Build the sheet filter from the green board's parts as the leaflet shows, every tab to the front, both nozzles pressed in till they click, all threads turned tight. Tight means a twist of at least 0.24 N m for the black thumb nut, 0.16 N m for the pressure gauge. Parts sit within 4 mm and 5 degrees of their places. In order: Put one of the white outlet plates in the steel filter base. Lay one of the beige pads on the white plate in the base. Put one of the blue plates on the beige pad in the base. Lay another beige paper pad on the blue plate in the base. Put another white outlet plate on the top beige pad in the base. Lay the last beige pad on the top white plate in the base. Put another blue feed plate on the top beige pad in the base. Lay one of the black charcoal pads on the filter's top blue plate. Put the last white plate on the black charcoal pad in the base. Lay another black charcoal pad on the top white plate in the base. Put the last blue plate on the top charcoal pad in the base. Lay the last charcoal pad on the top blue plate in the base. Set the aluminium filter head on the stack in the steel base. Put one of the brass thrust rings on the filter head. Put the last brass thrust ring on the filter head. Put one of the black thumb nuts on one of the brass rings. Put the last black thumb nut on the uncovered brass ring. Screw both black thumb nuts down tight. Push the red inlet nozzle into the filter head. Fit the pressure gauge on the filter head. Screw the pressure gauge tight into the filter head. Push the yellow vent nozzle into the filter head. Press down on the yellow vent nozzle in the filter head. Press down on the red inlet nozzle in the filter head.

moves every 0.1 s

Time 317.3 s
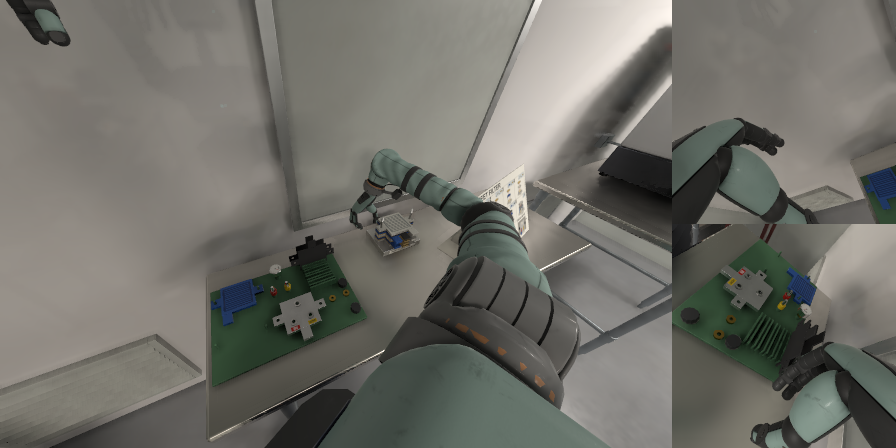C540 R523621389529596502407529479032t513511604i518556605m503556605e578575338 L436500319500600500572500431081t513510603i518411604m503410605e431489238 E454541

R465500481495469494500t500512500i500496500m500496500
R465501483495469494500t500511500
R465501485496469493500t500501500
R464501486496469493500t501510498i499491498m501494499
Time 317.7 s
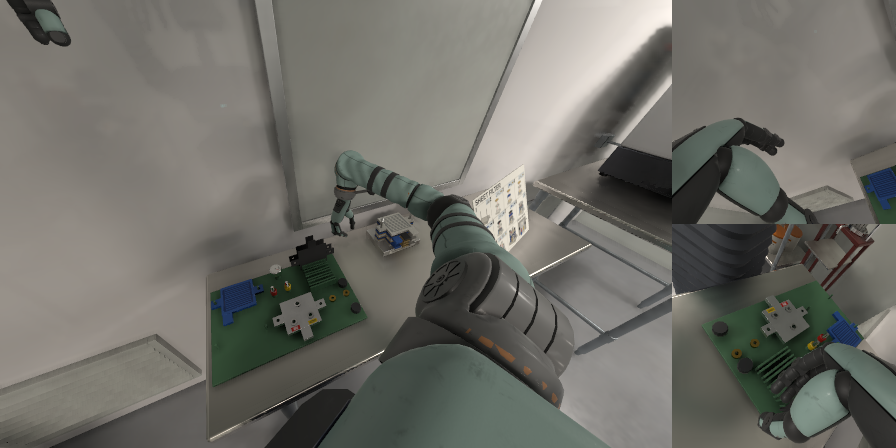C540 R508622382536592511431535436021t513520604i518553605m503554605e562576346 L437500319500600500572500431081t513510603i518411604m503410605e432489238 E454541

R464502487496469494500t500503500i499500500m500499500
R463504488496469494500t500504500i500501500
R463505489496470494500t500502500i500501500m500501500
R462505491496470494500t501512496i500492497m500496498
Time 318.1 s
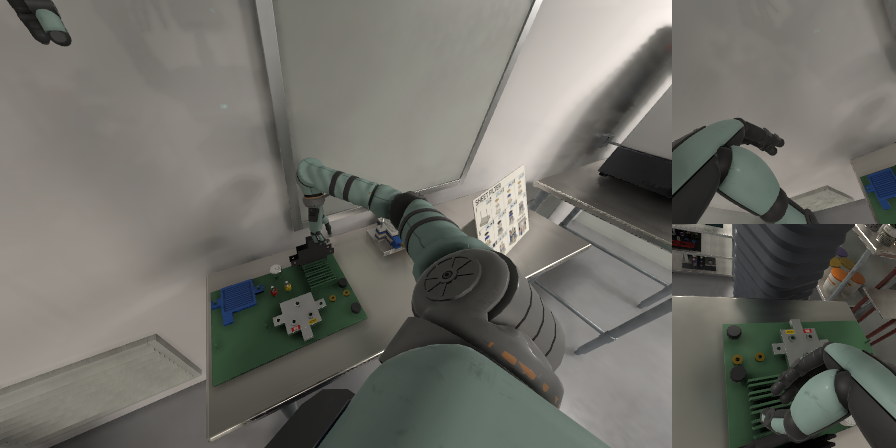C540 R492625378537590523472534410014t513525604i517551605m503552605e542577350 L437500319500600500572500431081t513510603i518411604m503410605e432489238 E454541

R462507493496469494500t500501500i500499500m501500500e445494502
R462509494496469493500t499498501i500504501m500502501e443490498
R462511496496470493500e440495490
R463514498497471495500e440499484
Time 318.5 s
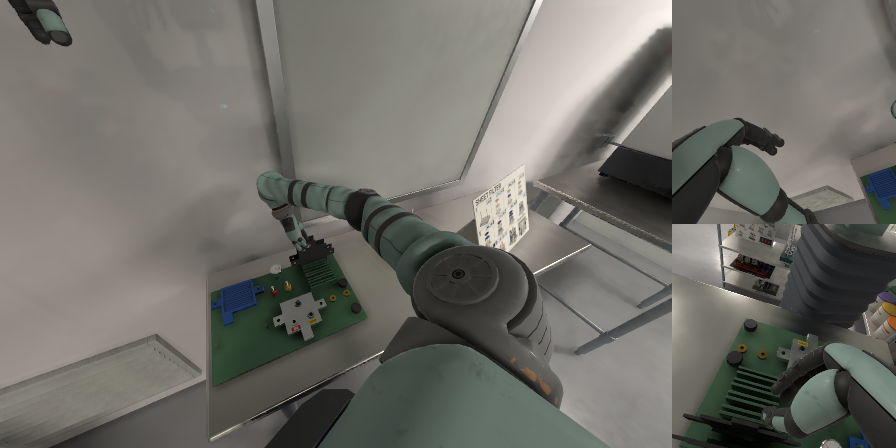C540 R475630378533588533519528406014t513526604i517553605m503553605e517575349 L437500319500600500572500431081t513510603i518411604m503410605e432488238 E454541

R471515500498477496500
R481514500499484497500
R491512499500491499500
R498509498500496500500
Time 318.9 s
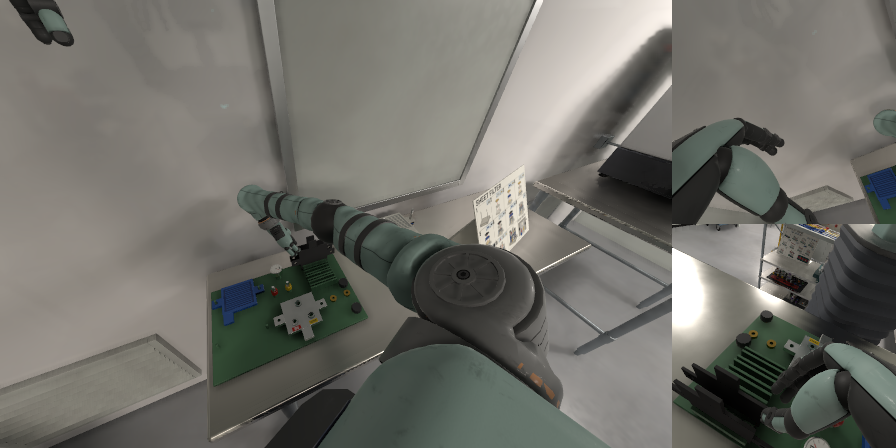C540 R468637379529588537540524411016t512525604i517553605m503554605e500576341 L437500319500600500572500431081t513510603i518411604m503410605e433488238 E454541

R500504498
R501500498
hold
hold
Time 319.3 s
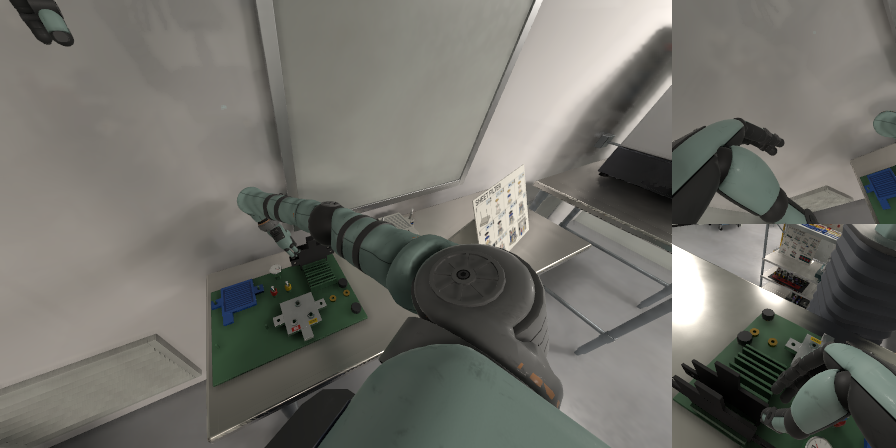C540 R468638379529588538540524412016t512525604i517553605m503554605e498577339 L437500319500600500572500431081t513510603i518411604m503410605e432489238 E454541

hold
R500498497
R500498498e494495499
Re493492500
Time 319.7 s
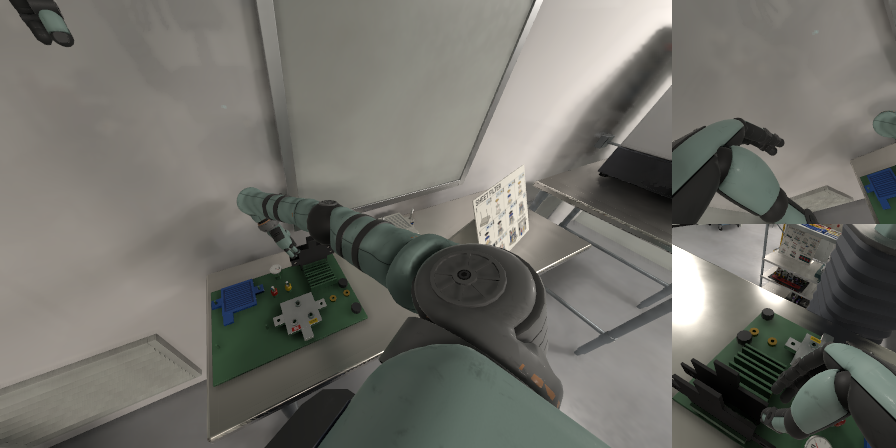C540 R467638379529588538540525412016t512525604i517553605m503554605e497576339 L437500319500600500572500431081t513510603i518411604m503410605e432489238 E454541

R500497499
hold
hold
hold
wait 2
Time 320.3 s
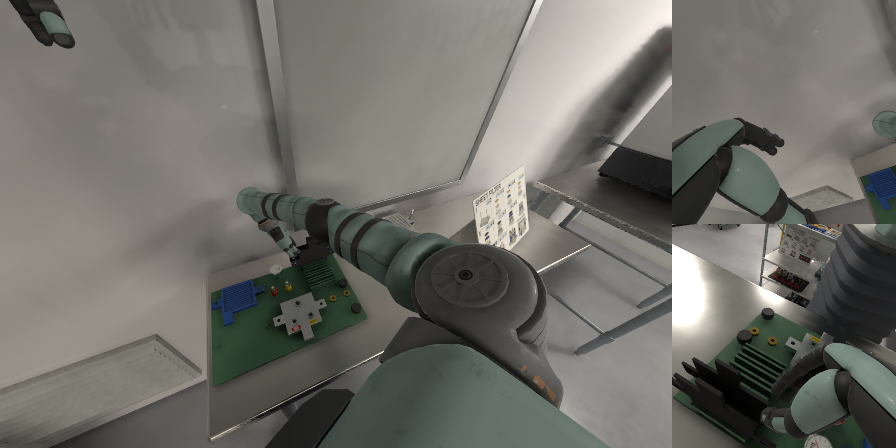C540 R467638379529588538540525412016t512525604i517553605m503554605e496575339 L437500319500600500572500431081t513510603i518411604m503410605e432489238 E454541

R502497497
hold
hold
hold
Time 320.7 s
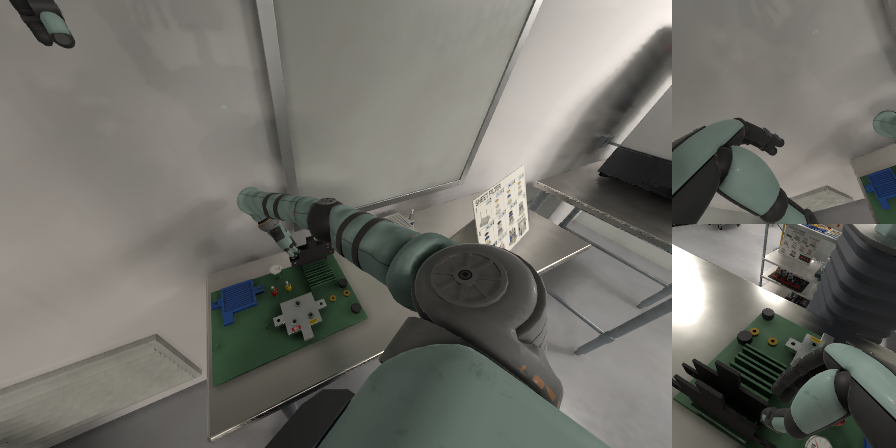C540 R467638379529588538540525412016t512525604i517553605m503554605e497575340 L437500319500600500572500431081t513510603i518411604m503410605e432489238 E454541

R502502497
R503505497501501499500
R505508498
R506511499
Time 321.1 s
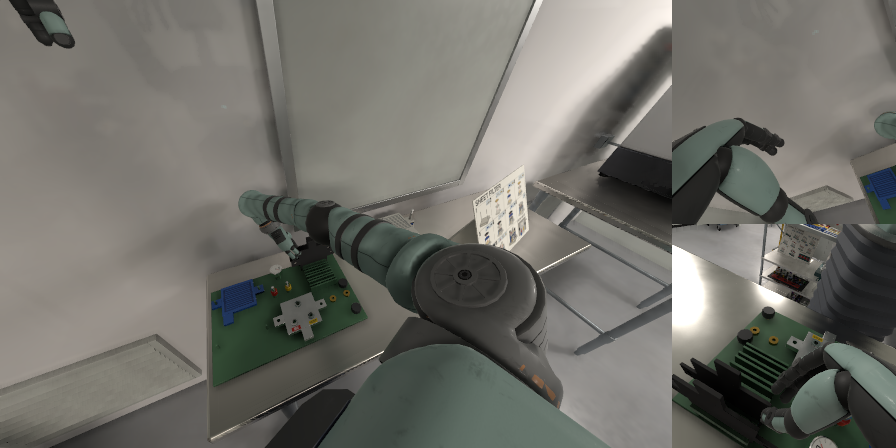C540 R469641379530588538539525411016t512525604i517553605m503554605e497576339 L437500319500600500572500431081t513510603i518411604m503410605e432489238 E454541

R506511500
R506509499
R504506499
R503503499
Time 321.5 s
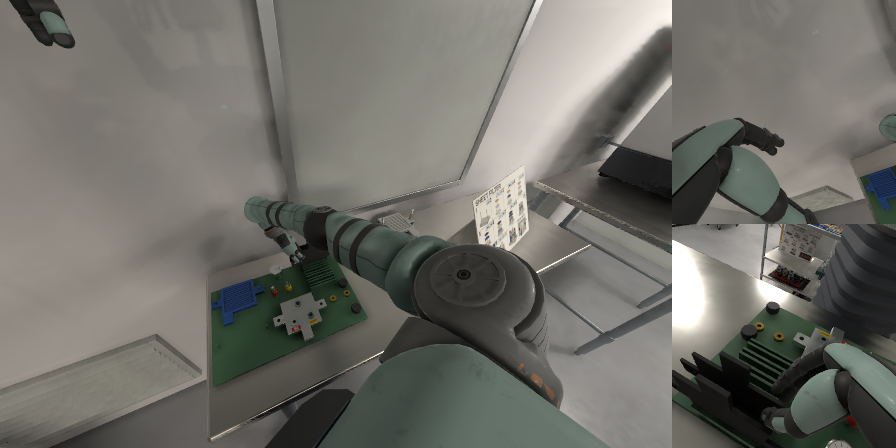C540 R471646380530588538539525411016t512525604i517553605m503554605e495578337 L437500319500600500572500431081t513510603i518411604m503410605e432489238 E454541

hold
hold
hold
Rt500505500i500496500m500495500
hold
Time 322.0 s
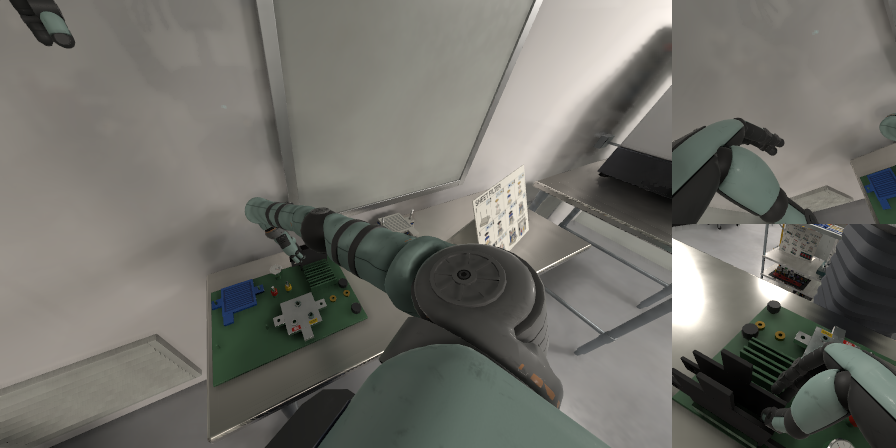C540 R471646380530587538539525412014t512526604i517553605m503553605e494578336 L437500319500600500572500431081t513510603i518411604m503410605e432489238 E454541

Ri500495500m500495500
Rt500504500i500495500m500494500
Rt500504500i500495500m500495500
Rt500504500i500495500m500494500
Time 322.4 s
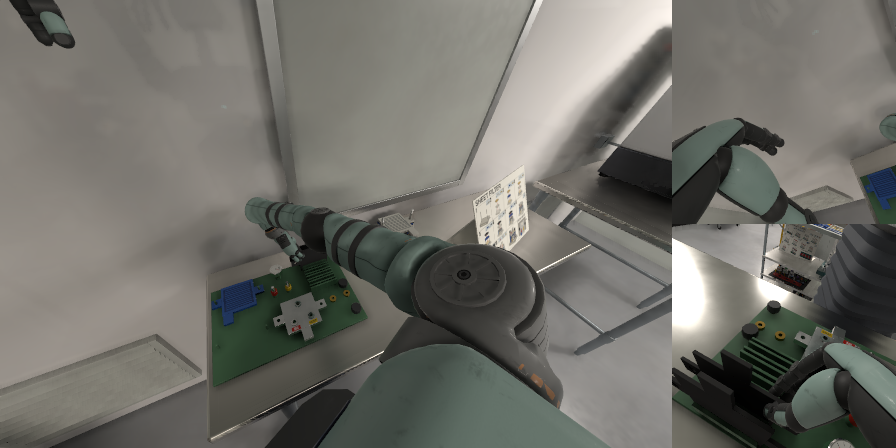C540 R471646380530587538539525412004t513531605i517547605m503547606e494578336 L437500319500600500572500431081t513510603i518411604m503410605e432489238 E454541

Rt500499500i500495500m500500499
Rt501505498i500497499m500497498
Rt501511496i500495497m500496497
Rt502516494i500494496m500495497
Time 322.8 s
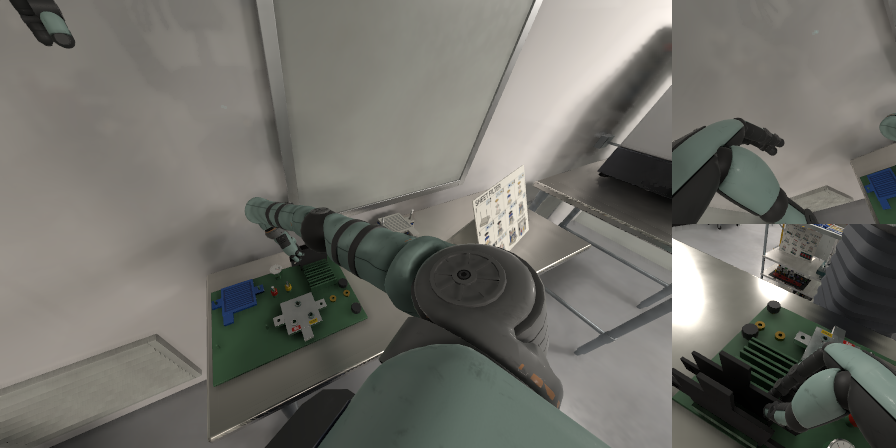C540 R471646380530587538539525412001t513531604i518544605m503546605e494578336 L437500319500600500572500431081t513510603i518411604m503410605e432489238 E454541

Rm501495498
hold
Rt501513495i499493497m501494498
hold
hold
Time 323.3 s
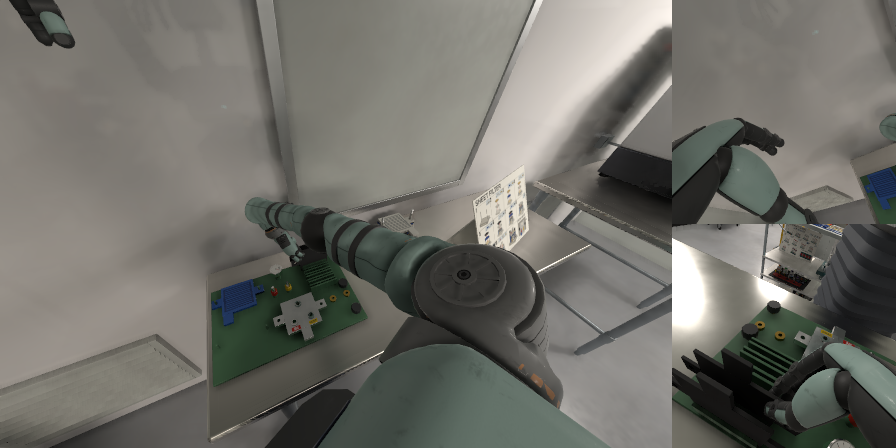C540 R471646380530588538539525412000t513532604i518544605m504546606e494578336 L437500319500600500572500431081t513510603i518411604m503410605e432489238 E454541

R501492497
R501485497
R502475496e521490518
R504466494501501500500
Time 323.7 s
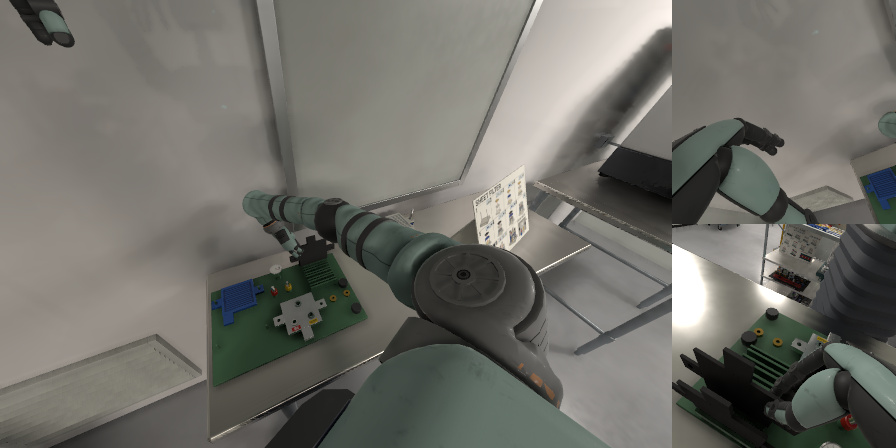C540 R471638379530587538539525412000t513532604i518544605m504545606e501576342 L437500319500600500572500431081t513510603i518411604m503410605e433488238 E454541

R511463490504504499500
R519463488508506498500
R530466490514511496500
R538469495520515495500
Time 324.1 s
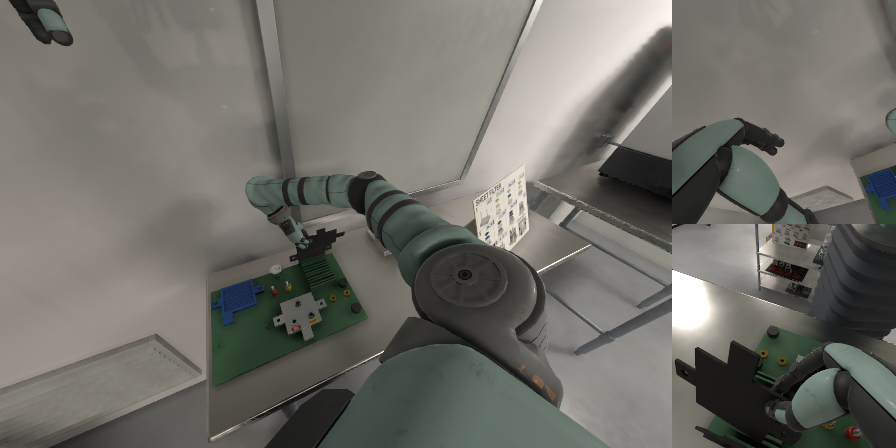C540 R481623376538578549530540413000t513533604i518545605m504545606e519566351 L437500319500600500572500431081t513510603i518411604m503410605e432488238 E454541

R542474501524516496500
R542480506526515496500
R543486510528513497500
R544490512530510498500
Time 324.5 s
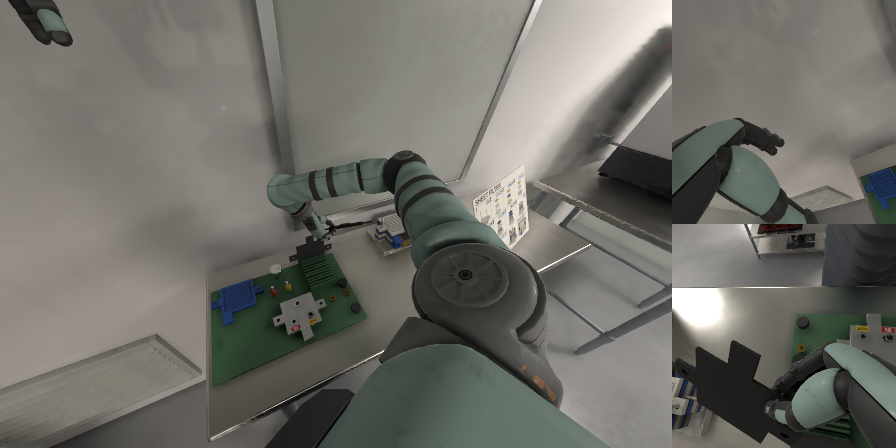C540 R501615380553552567516572432000t513533604i518545605m504545606e536556355 L437500319500600500572500431081t513510603i518411604m503410605e432489238 E454541

R546493515531507500500
R547495517530503502500
R546498517528498503500
R544501516525495503500
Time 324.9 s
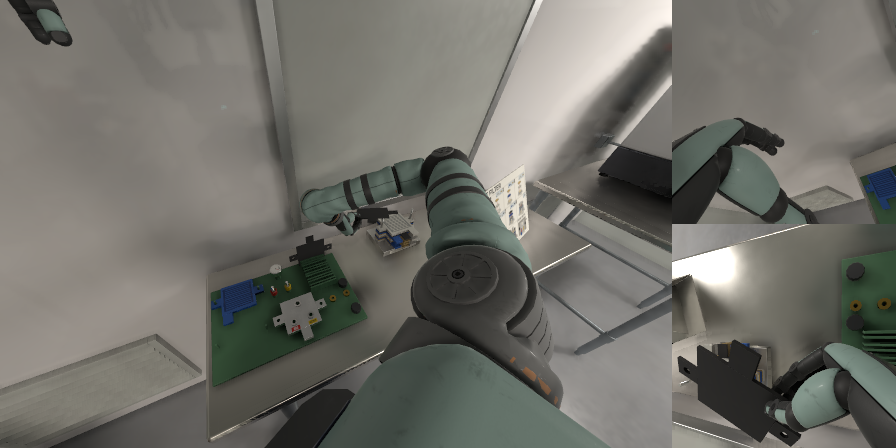C540 R521613389552520583512595470000t513533604i518545605m504545606e555553352 L437500319500600500572500431081t513510603i518411604m503410605e432489238 E454541

R542503516521492504500
R539504516518489505500
R538505516514487505500
R537507516511485505500
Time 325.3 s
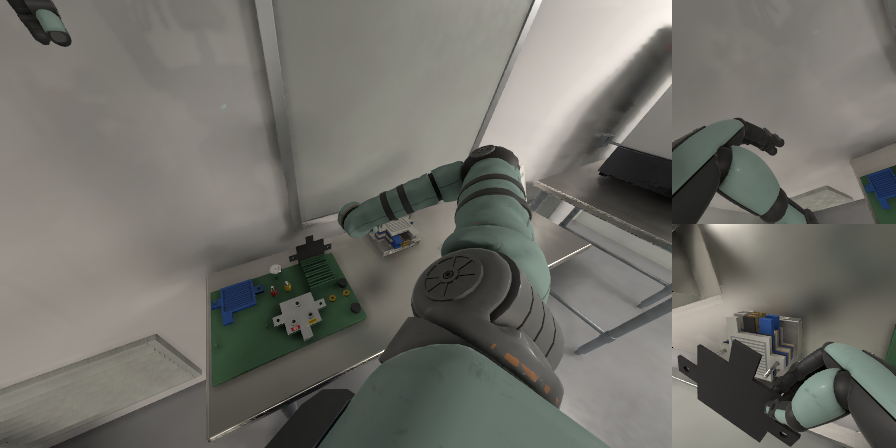C540 R538616397537501593507600496000t513533604i518545605m504545606e572550346 L437500319500600500572500431081t513510603i518411604m503410605e432489238 E454541

R536510516508484505500
R535513516504483505500
R534520516501482504500
R531525514499483503500
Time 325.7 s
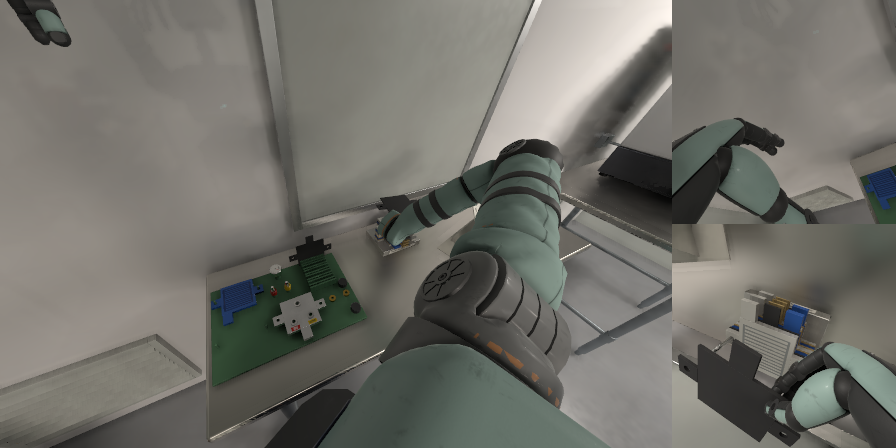C540 R552623405513498599500600502000t513533604i518545605m504545605e581544339 L437500319500600500572500431081t513510603i518411604m503410605e431489239 E454541

R521523508498489502500
R510517503499495501500
R503509500
hold
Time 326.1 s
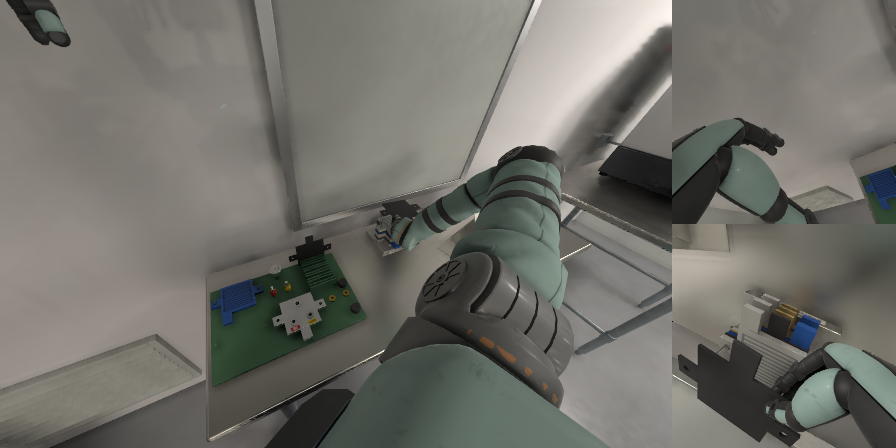C540 R555630407505499600498600501000t513533604i518545605m504545605e582546339 L436500319500600500572500431081t513510603i518411604m503410605e431489238 E454541

hold
hold
R500498499
hold
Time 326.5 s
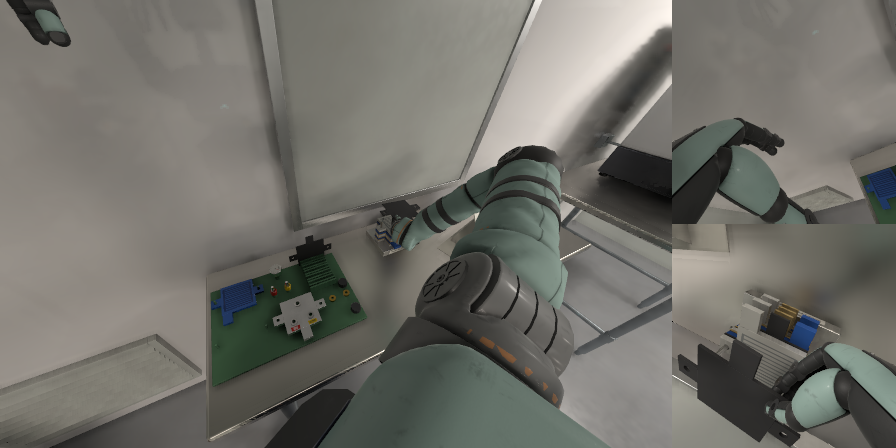C540 R556630407505499600498600501000t513533604i518545605m504545605e583546339 L437500319500600500572500431081t513510603i518411604m503410605e431489238 E454541

R500499499500499500500
R499501500500498500500
R498503500500497499500
R498505500501496499500
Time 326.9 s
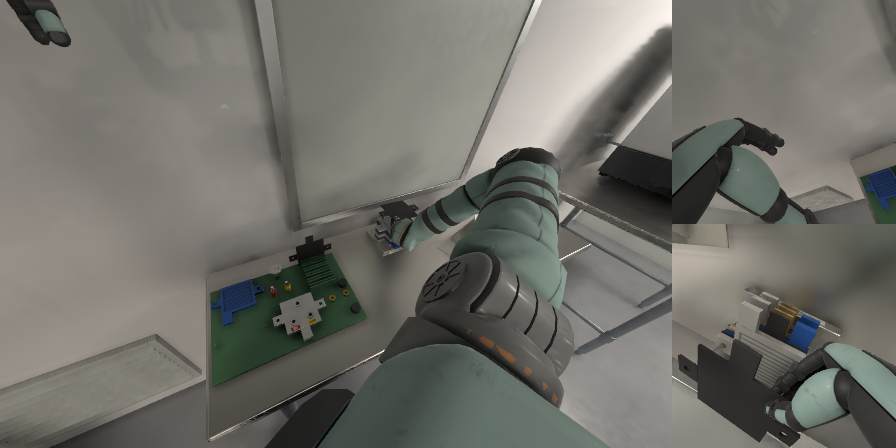C540 R555632408502499600499600501000t513533604i518545605m504545605e582547339 L436500319500600500572500431081t513510603i518411604m503410605e431489238 E454541

R499505499501497499500
R500505498
R500505498
R500504499
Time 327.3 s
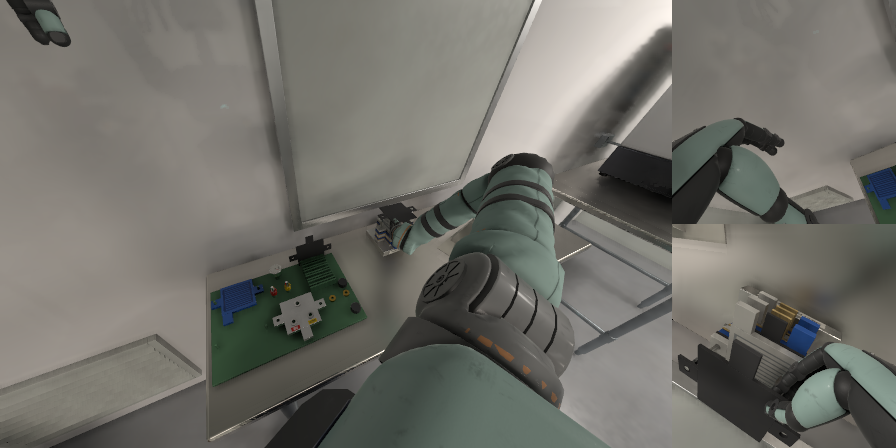C540 R555635408500499600500600501000t513533604i518545605m504545605e582550340 L436500319500600500572500431081t513510603i518411604m503410605e431489238 E454541

R500503499
R500502498
hold
hold
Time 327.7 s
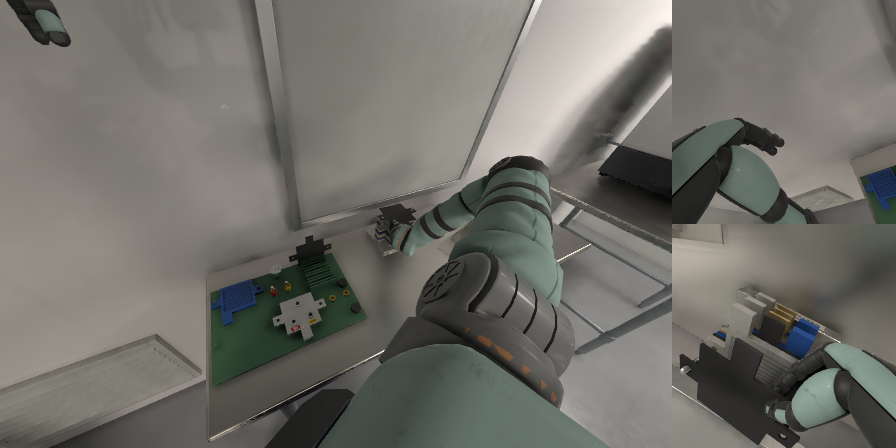C540 R555636408500499600499600501000t513533604i518545605m504544605e582551340 L436500319500600500572500431081t513510603i518411604m503410605e431489238 E454541

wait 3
R499498499
hold
R499498499
hold
hold
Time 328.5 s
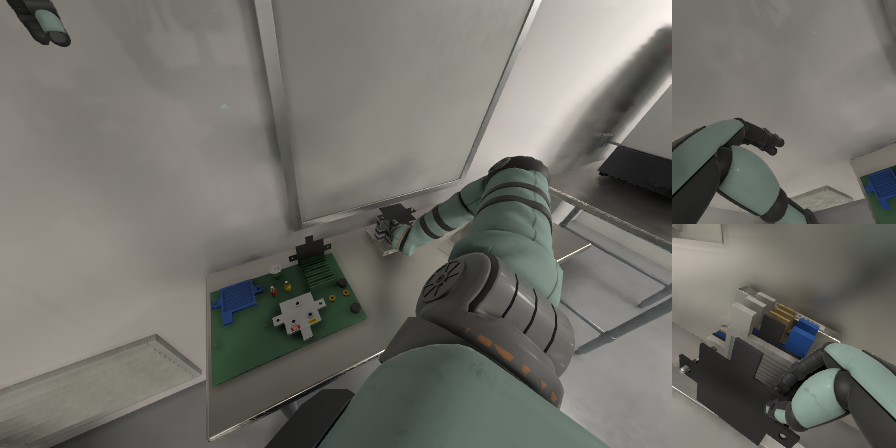C540 R554636408500499600499600501000t513533604i518545605m504544605e581551340 L436500319500600500572500431081t513510603i518411604m503410605e431489238 E454541

R499497499498500499500
R499497499496500497500
R499499499493500496500
R499502499491500495500
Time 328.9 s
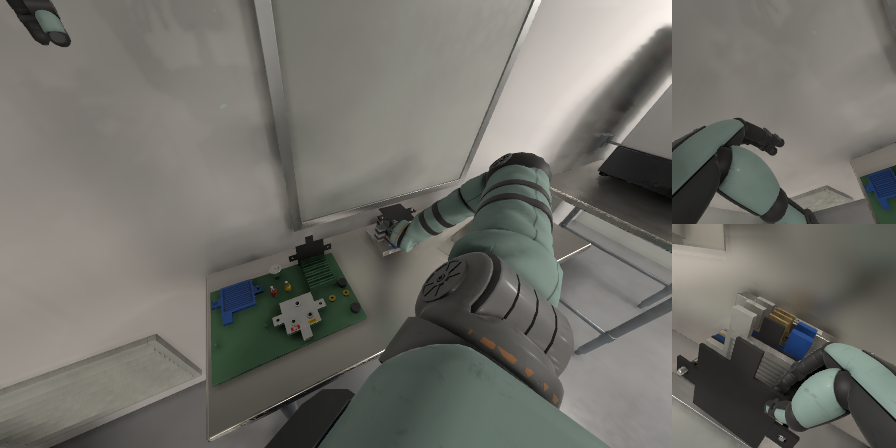C540 R554637408500507600504600493000t514533604i518545605m504544605e581550340 L436500319500600500572500431081t513510603i518411604m503410605e431489239 E454541

R499506500490500494500
R499509500490500495500
R499508500492500497500t500511496m500495497
R499505500495500498500t500508498i499493498m500496498
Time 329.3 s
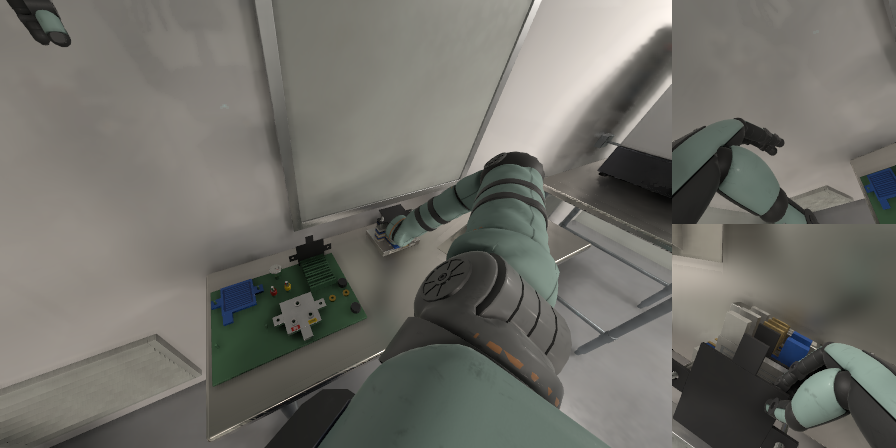C540 R554641408501519598510598481000t514534603i518546605m504544605e579550342 L436500319500600500572500431081t513510603i518411604m503410605e431489239 E454541

Rt500502499i500497499m500499499
R500499499t500499500i500500499m500501500
Rt499498500i500500499m500501500
Rt499498500i500501499m500502500
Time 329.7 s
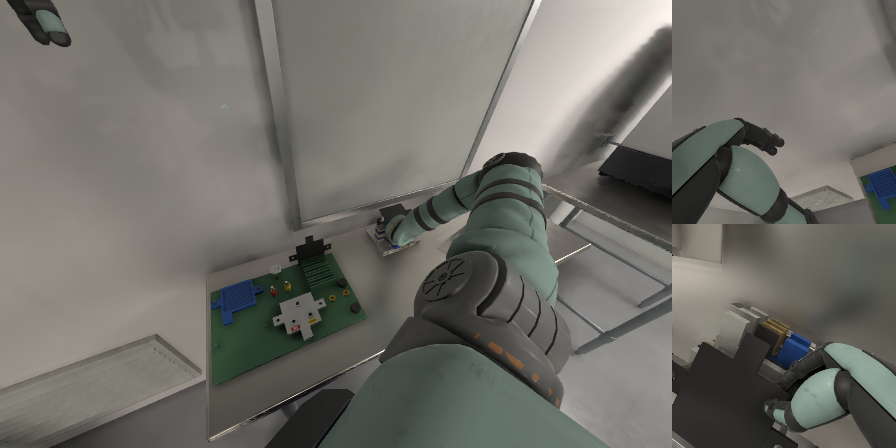C540 R554641408501520598511597480002t515532604i518548605m504546606e579550342 L436500319500600500572500431081t513510603i518411604m503410605e431489239 E454541

Rt499497500i500502500m500503500
Rt499496500i500503500m500504500
Rt499496500i500503500
Rt500498500i500501500
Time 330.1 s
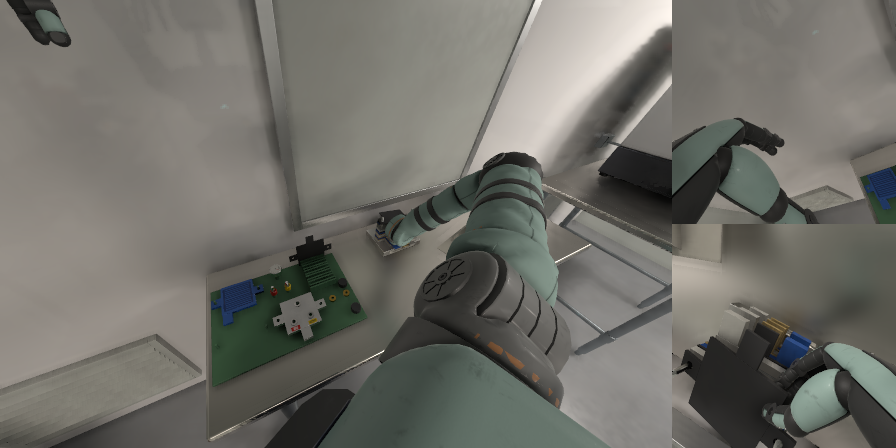C540 R554641408501520598511597480008t514529604i518551605m504548605e579550342 L437500319500600500572500431081t513510603i518411604m503410605e432489238 E454541

Rt500501500m501503500
hold
hold
Rm500503501
hold
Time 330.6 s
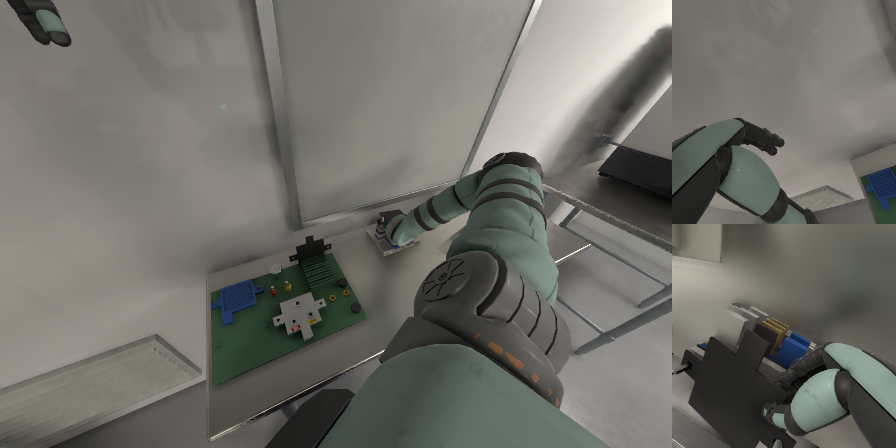C540 R554641408501520598511597480008t514530604i518551605m504549604e579550342 L437500319500600500572500431081t513510603i518411604m503410605e432489238 E454541

R501498494m500503502
R500496487m500504502
R498490478
R494484471499502502500t500497500i500503500m500504500
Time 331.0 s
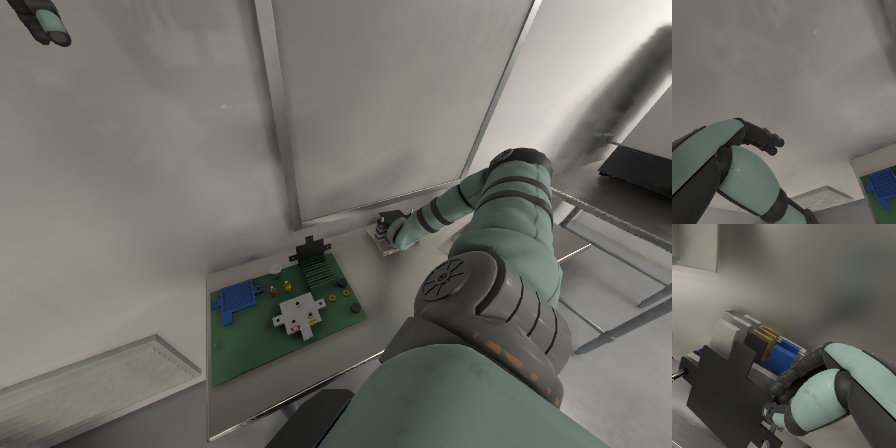C540 R554639401501520598510597480009t514530604i518551605m504552606e580548340 L437500319500600500572500431081t513510603i518411604m503410605e431489238 E454541

R480479471499509508500t499490501i500508500m500508499
R464478474499516513500t499485501i500514500m499513499
R455483478498520516500t499481501i500517500m499515500
R451488480497522518500t500480500i500518500m499517500
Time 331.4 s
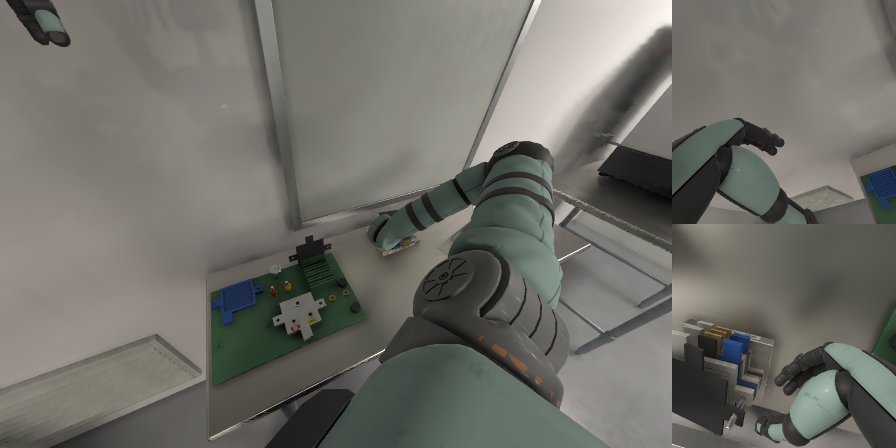C540 R539632391521525594485596477040t513513605i518567605m503566606e580545341 L436500319500600500572500431081t513510603i518411604m503410605e431489239 E454541

R450491482497522519500t500480500i499518500m500518500e479511514
R450494483497522519500t500481499i499515500m500519499e477514515
R450495482498522519500t500482497i500517497m500519498e476518514
R451496482498523519500t500483494i500518493m500517495e474519513
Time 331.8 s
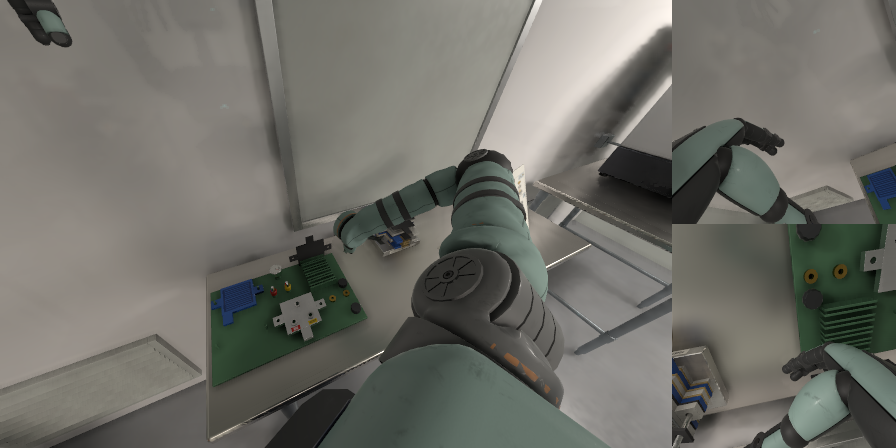C540 R517631383542538582451586485081t513491603i518588604m503589605e570552347 L437500319500600500572500431081t513510603i518411604m503410605e432489238 E454541

R451497483497523519500t501482491i500516491m500515493e472519512
R450498484497522520500t501485491i500514491m500514491e469516511
R451500484498522520500t498491494e469517509
R452500485498523519500t499496496m500505496e468518507
